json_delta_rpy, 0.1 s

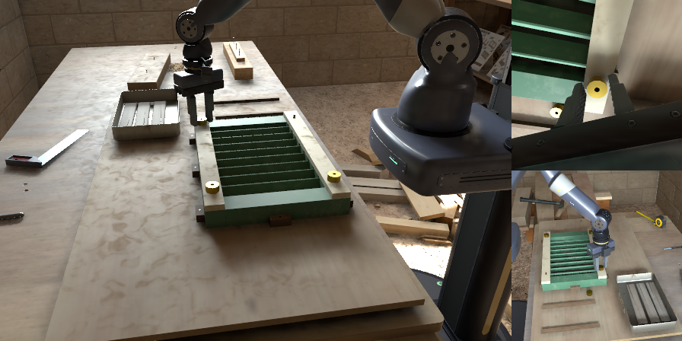R 546 -209 95, 0 0 -100, 88 48 0, 33. Base. Camera 564 835 520, -13 -87 -48, -99 15 0

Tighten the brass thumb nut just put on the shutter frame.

{"arm": {"position": {"x": -0.1, "y": 0.3, "z": 0.4}, "rotation": {"roll": 0.1, "pitch": 0.1, "yaw": 0.0}}}
